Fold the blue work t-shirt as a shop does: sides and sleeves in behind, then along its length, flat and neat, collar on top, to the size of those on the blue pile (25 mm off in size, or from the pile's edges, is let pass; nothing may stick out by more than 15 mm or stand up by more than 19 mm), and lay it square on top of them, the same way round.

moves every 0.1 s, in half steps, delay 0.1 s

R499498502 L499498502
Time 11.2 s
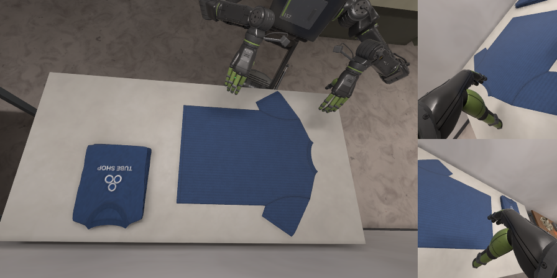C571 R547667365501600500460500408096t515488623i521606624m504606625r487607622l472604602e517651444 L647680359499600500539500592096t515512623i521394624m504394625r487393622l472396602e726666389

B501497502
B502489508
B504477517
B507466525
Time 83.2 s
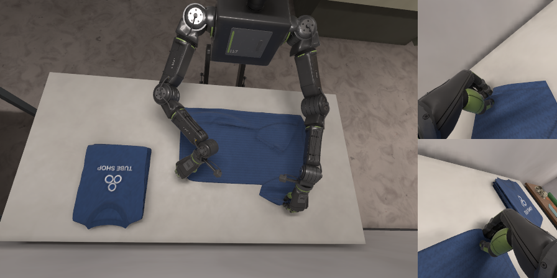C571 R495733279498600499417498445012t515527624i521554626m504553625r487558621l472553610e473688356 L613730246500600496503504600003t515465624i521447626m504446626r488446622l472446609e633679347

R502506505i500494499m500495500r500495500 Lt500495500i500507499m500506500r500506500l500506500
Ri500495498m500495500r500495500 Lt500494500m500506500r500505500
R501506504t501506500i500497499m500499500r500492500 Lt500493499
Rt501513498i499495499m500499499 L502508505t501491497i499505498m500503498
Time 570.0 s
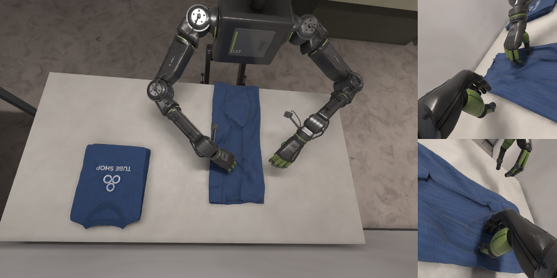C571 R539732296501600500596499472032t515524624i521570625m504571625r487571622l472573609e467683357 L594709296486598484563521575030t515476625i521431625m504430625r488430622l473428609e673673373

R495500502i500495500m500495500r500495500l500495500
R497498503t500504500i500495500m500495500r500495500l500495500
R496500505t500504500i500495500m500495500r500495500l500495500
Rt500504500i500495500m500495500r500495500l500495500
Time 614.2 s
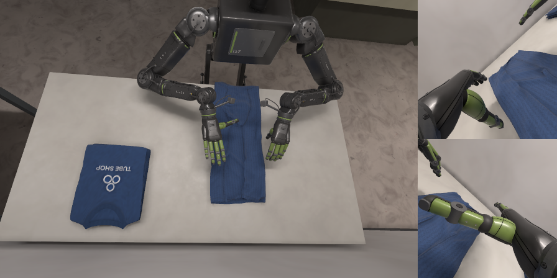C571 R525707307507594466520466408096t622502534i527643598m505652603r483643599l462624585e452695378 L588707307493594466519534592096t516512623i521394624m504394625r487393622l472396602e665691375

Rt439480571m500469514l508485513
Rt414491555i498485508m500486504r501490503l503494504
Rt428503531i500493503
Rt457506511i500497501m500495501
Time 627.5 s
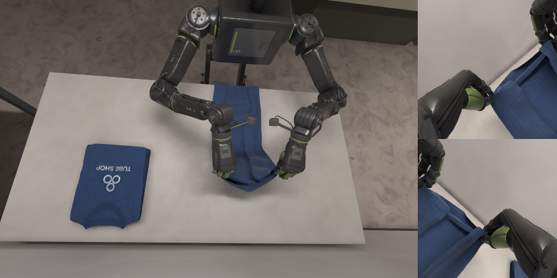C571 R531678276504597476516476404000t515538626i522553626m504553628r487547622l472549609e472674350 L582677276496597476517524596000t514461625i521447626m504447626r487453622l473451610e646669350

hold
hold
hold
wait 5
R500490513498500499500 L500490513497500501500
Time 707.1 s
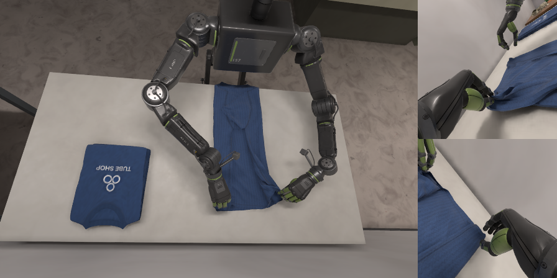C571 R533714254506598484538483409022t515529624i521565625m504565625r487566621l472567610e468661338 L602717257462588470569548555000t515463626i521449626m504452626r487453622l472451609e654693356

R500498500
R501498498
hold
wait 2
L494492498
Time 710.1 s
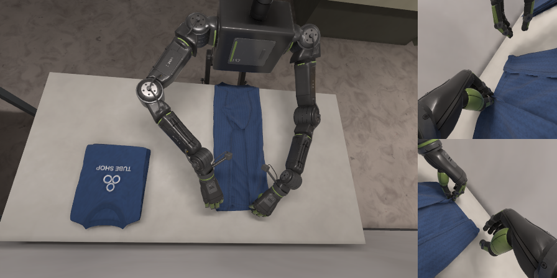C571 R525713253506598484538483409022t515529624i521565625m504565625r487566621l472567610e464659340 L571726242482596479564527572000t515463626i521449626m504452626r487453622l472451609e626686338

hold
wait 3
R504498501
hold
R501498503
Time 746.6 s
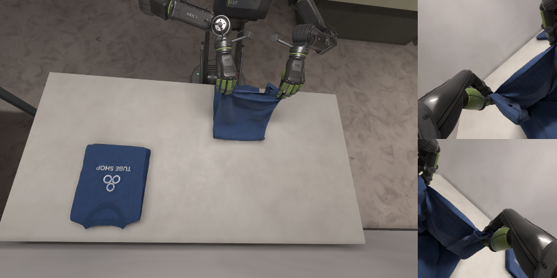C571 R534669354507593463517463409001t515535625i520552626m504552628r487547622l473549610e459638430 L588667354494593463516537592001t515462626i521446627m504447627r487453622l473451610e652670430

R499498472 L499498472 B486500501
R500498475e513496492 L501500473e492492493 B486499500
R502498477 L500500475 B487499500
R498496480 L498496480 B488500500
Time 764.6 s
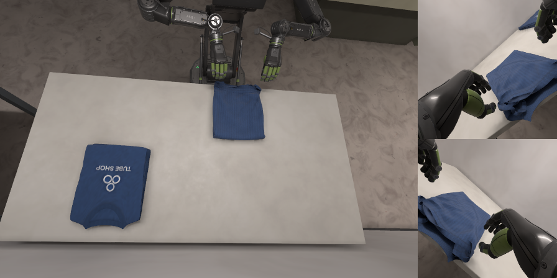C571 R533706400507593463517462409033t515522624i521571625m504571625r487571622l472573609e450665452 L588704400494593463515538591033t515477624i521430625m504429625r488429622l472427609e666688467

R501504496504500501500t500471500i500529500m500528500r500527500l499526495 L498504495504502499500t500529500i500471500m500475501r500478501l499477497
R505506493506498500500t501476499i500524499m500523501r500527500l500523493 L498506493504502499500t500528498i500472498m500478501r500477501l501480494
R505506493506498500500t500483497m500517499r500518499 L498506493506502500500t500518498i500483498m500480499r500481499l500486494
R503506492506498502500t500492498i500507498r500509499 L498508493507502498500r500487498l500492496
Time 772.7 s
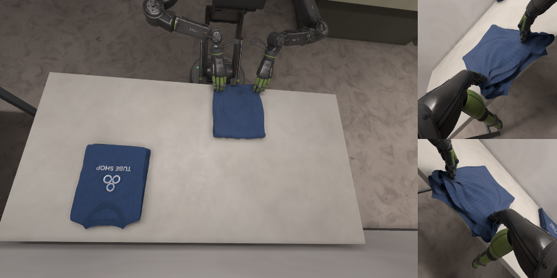C571 R535728407501600496523496403096t515487623i521606624m504607625r487607622l472604602e455669449 L587725408499600496522504597096t515512623i521394624m504393625r487393622l472396602e663691465

R500500517 L501498515
R499500515 L500498513
hold
Rm501499501
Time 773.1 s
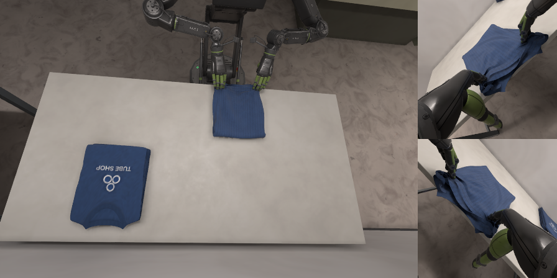C571 R535729410501600496523496403096t515487623i521606624m504607625r487607622l472604602e454669449 L587726410499600497522504597096t515512623i521394624m504393625r487393622l472396602e664691466

L499498502
hold
hold
hold
hold
hold
hold
Rm500499500
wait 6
Rm499500499
hold
hold
hold
hold
Rm501499501
hold
hold
hold
hold
hold
R501496503 L500500500
L500504500
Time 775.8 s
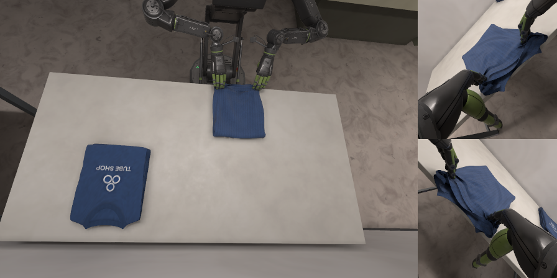C571 R535728410501600496523496403096t515487623i521606624m504606625r487607622l472604602e454669449 L587726410499600497522504598096t515512623i521394624m504393625r487393622l472396602e664691466

R499496502 L500506500
R499496502 L500504500
L499502502
R501496504 L499502502
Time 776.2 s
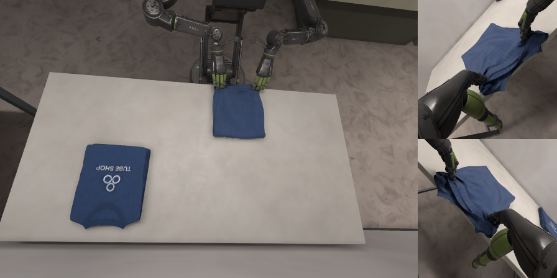C571 R535728410501600496523496403096t515487623i521606624m504606625r487607622l472604602e454669449 L587727410499600497522503598096t515512623i521394624m504393625r487393622l472396602e664691467

R500496506
R499498508
R499498515
R500498519
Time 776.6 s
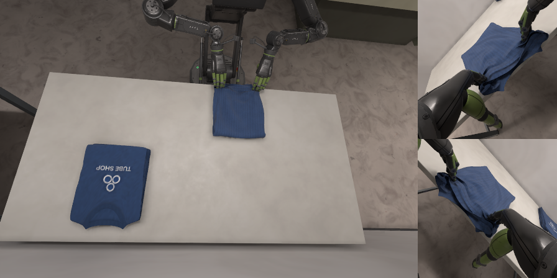C571 R535728412501600496523496403096t515487623i521606624m504606625r487607622l472604602e454669450 L587727410499600497522504597096t515512623i521394624m504393625r487393622l472396602e664692467

R499498521
R498500523
R498500523
R500500523
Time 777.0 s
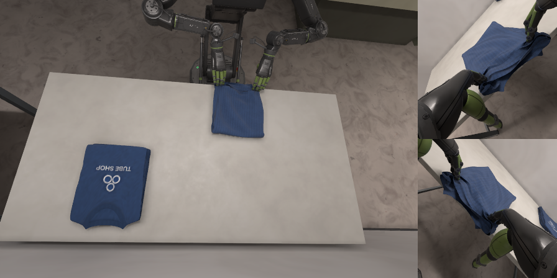C571 R535728416501600496523496403096t515487623i521606624m504606625r487607622l472604602e453670450 L587727410499600497522504597096t515512623i521394624m504393625r487393622l472396602e664692467

R500502525m499499500
R500502525e497500501
R499502521
R499500515m500499500
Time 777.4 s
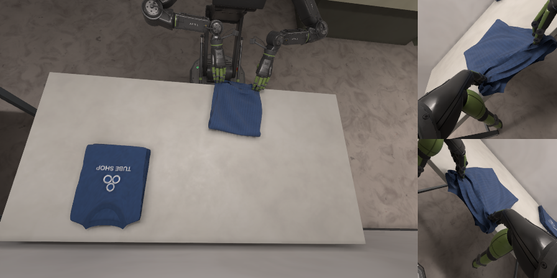C571 R535728421501600496523496403096t515487623i521606624m503606625r487607622l472604602e453671451 L587727410499600497522504597096t515512623i521394624m504393625r487393622l472396602e664692467

R499496508500500500500 L500492500498500499500
R501488504498500499500 L499486497
R501478503496500499500m501499500 L499478496496500501500
R500472500496500499500 L499474496
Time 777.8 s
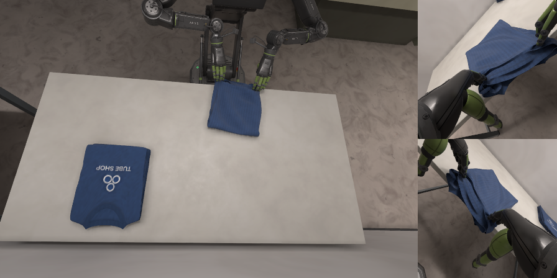C571 R535726422501600495523495403096t515487623i521606624m504606625r487607622l472604602e453671451 L587725409499600495522505597096t515512623i521394624m504393625r487393622l472396602e664691466

R499472497496500499500 L500474494496500501500
R499474497496500499500m500501500 L501476492496500501500
R499476491496502499500 L501476492496498501500
R499478485494502500500 L501478490495498502500
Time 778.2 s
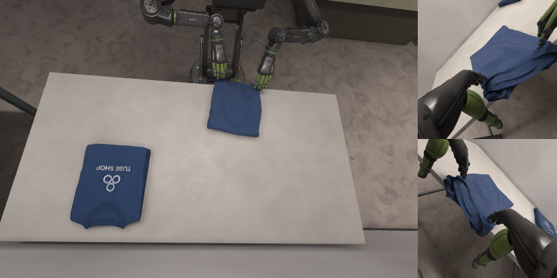C571 R535720420502600491522491403096t515487623i521606624m504606625r487607622l472604602e452668451 L587719407498600491521509597096t515512623i521394624m504393625r487393622l472396602e664690465

R500480477494502500500 L500480489495498502500
R500480470494502498500 L500480487496498501500
R499480466e499482496 L501480485494498500500
R496482463496502499500e502480494 L501482485494498500500
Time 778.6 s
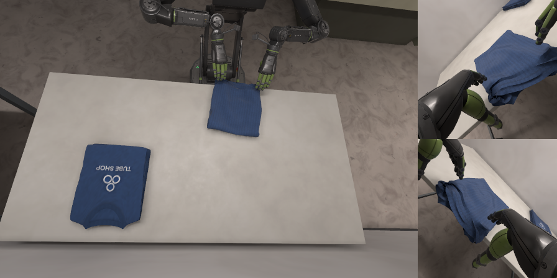C571 R535717413503599488521488403096t515487623i521606624m504606625r487607622l472604602e452666450 L587716404498599488520512597096t515512623i521394624m504393625r487393622l472396602e663689464

R497482461494502500500 L501484485496498501500
R498484459 L503484486496498501500
R499486460496500499500 L502484488
R499486461494502498500 L500486487497500501500
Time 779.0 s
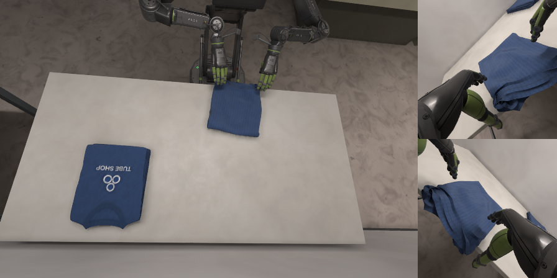C571 R534714404503599485520485403096t515487623i521606624m504606625r487607622l472604602e452664449 L588712400497599485519515597096t515512623i521394624m504393625r487393622l472396602e663688462

R499486466 L500486489497500501500
R498488470 L501488492496500501500
R500492483498500499500 L502492494
R499496496
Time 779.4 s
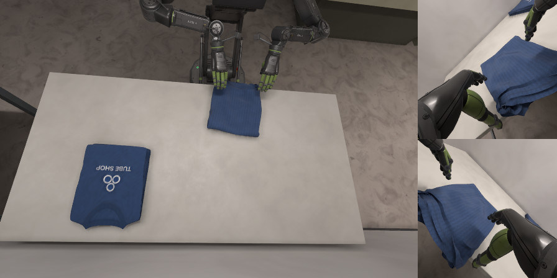C571 R534712397503599484520483403096t515487623i521606624m504606625r487607622l472604602e453663448 L588711398497598483519517597096t515512623i521394624m504393625r487393622l472396602e662687462

hold
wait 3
R499500502
hold
hold
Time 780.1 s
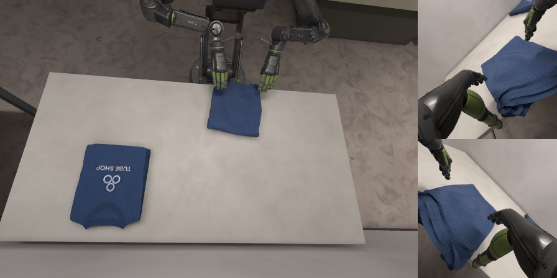C571 R534712397504599483520483403096t515487623i521606624m504606625r487607622l472604602e453663449 L588711398497598483519517597096t515512623i521394624m504393625r487393622l472396602e662687462

hold
hold
L499498502
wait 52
L496498499502498501500t500494501i500505501m500504500r500504500l500502501
L491498495t500483501i500516501m500513500r500512500l501509504e491494488
R499498502500498500500 L488498492503500499500m500513500
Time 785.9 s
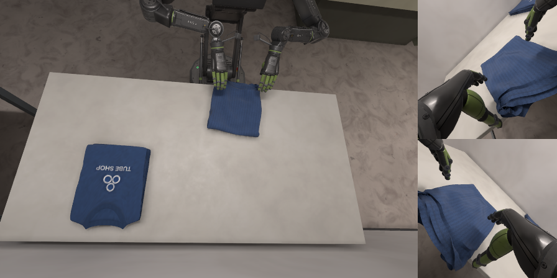C571 R534712397504598483520483403096t515487623i521606624m504606625r487607622l472604602e453663449 L587711397497599484518517597090t515505624i521402626m504399625r488399622l472400604e661687460

L488498492t500487500i500511500m500513500r500510499l500505502
L490498492503500499500t500487500i500512500m500512500r500511500l500509503
R499498504500498500500 L488498492t500485500i500512500m500512500r500511500l500520503
L488498492504500501500t500486500i500512500m500512500r500512500l500519502
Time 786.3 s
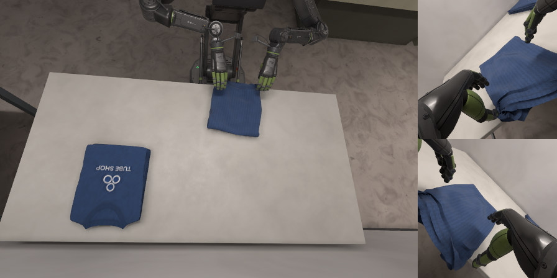C571 R534712397504599483521483404096t515487623i521606624m504606625r487607622l472604602e453663449 L585711395498599486518515597054t515486624i521419625m504416625r488413622l472414609e658686458

R497498501498498499500 L486498491504500499500t500489500i500512500m500512500r500512500l500513500
L487498489t500492500i500512500m500512500r500512500l500512500
R497498501500498500500 L487500489503498499500t500492500i500512500m500512500r500512500l500512500
R497498503 L488500492504498499500t500491500i500511500m500512500r500513500l500511500
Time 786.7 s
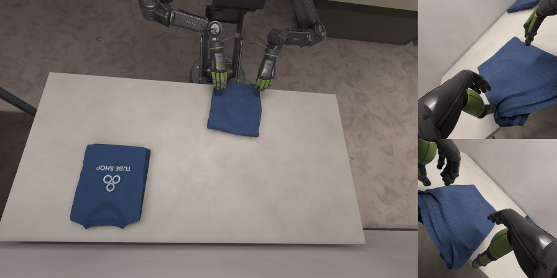C571 R533712397504598483522482404096t515487623i521606624m504606625r487607622l472604602e452663450 L582711392498599489518512598027t515474624i521434626m504431625r488429622l472433609e655686454

R497496503500498500500 L488500492504500499500t500490500i500506500m500511500r500513500l501505500
R497496501500496500500 L488500492504500499500t500497500i500504500m500505500r500506500l501503500
R496498501 L490500492504500499500t500497500m500503500r500504500
R496498501500498500500 L490500492504500499500t500497499i500504499
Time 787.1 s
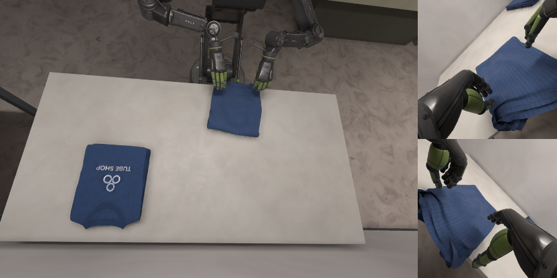C571 R532712397505598483524483405096t515487623i521606624m504606625r487607622l472604602e451663451 L579711390499600493518507598010t515466624i521441626m504441625r488440622l473439609e651686452

R497498503 L490500492504500499500t500498500i500501500
R497498501500498500500 L492502493504500499500
R497498503500496500500 L493502495504500499500i500499500
R495498502 L495502496504498499500
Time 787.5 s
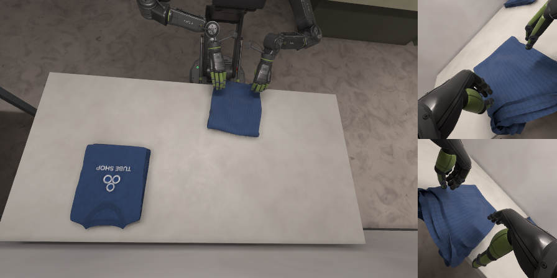C571 R532712397505599483526483405096t515487623i521606624m504606625r487607622l472604602e450662451 L577712389499600496518504598008t515465624i521442626m504441625r488441622l473439609e648686450

R495498502 L497502497504498499500
R496498501500498500500 L496502499504500499500
R496498501500496500500 L498502499504500499500
R495498502498496499500 L500506500504500499500
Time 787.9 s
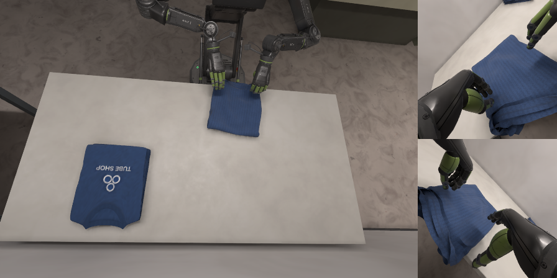C571 R530712397505599484528483405096t515487623i521606624m504606625r487607622l472604602e449662453 L576713388500600500517500599008t515465624i521442625m504441625r488441622l473439609e646685449

R492500504496496501500 L500510500506500500500
R492502504496494499500 L500516500507500498500
R491502501498494499500 L500518500507500498500
R493502502498494499500 L499520502506500500500
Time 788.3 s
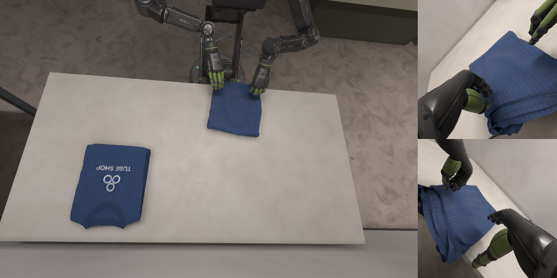C571 R529713397506598482531481407096t515487623i521606624m504606625r487607622l472604602e446662455 L576717388501600505517495598008t515465624i521442625m504441625r488441622l473439609e645686448

R495500502498494499500 L501520503506500500500
R497500503498496499500 L501518503504500499500
R499498502 L502516501503500499500
L502514501
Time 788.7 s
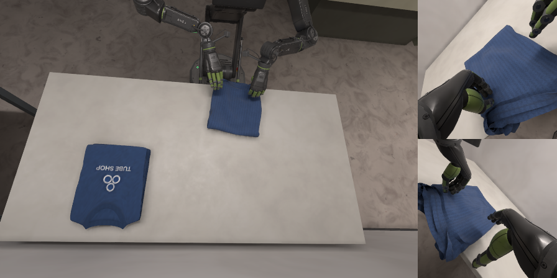C571 R528713397507598481534479408096t515487623i521606624m504606625r487607622l472604602e445662456 L576722388502600509517491598008t515465624i521442625m504441625r488441622l473439609e644687448

L502514501
L501514503502500501500
L501512503
L499510502
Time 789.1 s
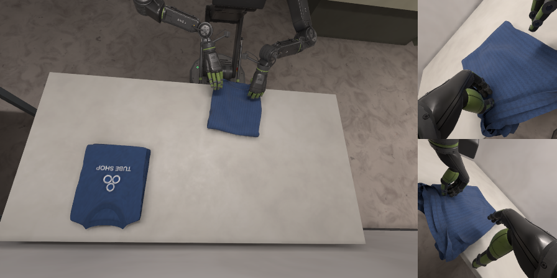C571 R528713397507598481534479408096t515487623i521606624m504606625r487607622l472604602e445662456 L576725388501599510517490598008t515465624i521442625m504441625r488441622l473439609e644689449

L499510502
L501508503
L502508501
L502504501501500498500
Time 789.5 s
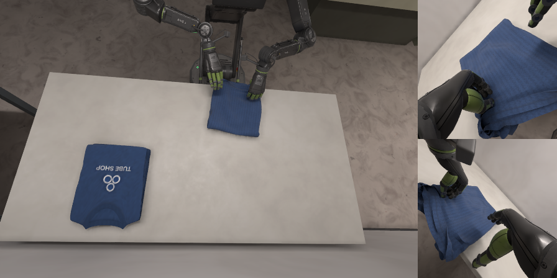C571 R528713397507598481534479408096t515487623i521606624m504606625r487607622l472604602e445662456 L576727387501600510517490598008t515465624i521442625m504441625r488441622l473439609e643690450

hold
L501498503500500500500
hold
L501498503
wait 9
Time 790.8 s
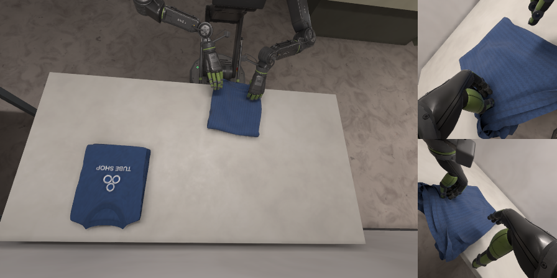C571 R528713397507598481534479408096t515487623i521606624m504606625r487607622l472604602e445662456 L576727388502599510517490598008t515465624i521442625m504441625r488441622l473439609e643690450

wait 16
L501500503t500507500i500493500m500493500r500493500l500492500
L501502503t500519500i500481500m500481500r500486500l499483500
Lt500530500i500473500m500475500r500472500l498473500
L501498503497500501500t500537499i500470501m500474501r501469500l499472497
L502498507496500501500t500526499i500479500m500482501r501473499l501481496
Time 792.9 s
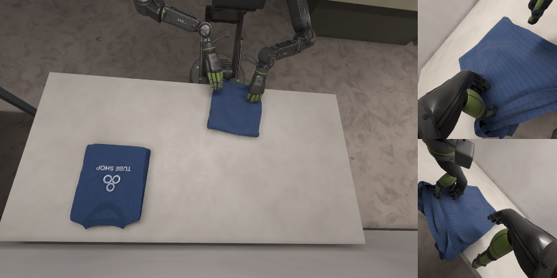C571 R528713397507598481534479408096t515487623i521606624m504606625r487607622l472604602e445662456 L576728388502600510517490598064t515494625i521414626m504416626r488414623l471411609e644690450

L501498509496500501500t500511499i500488499m500483499r500482497
L501498509t500501500i500494499m500487498r499495499l501497499
R502498501 L503498510497500501500t500497500i500498499m500490498r499501500
L503498510496500501500r500504501
